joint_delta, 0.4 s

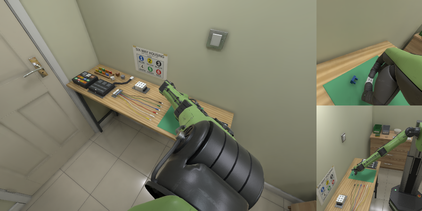R joints 23 45 39 -86 125, 326 -688 833, 4 -22 -98, -85 -52 8, 4, tips 18 33 106, 18 59 108, 6 45 65, -10 42 58. Torso joints 773. Head -55 48. Camera 95 -65 1527, 38 -55 -74, -82 -57 0

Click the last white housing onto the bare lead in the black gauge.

R415513601540448496t500501499i501496498m500500499r500500500
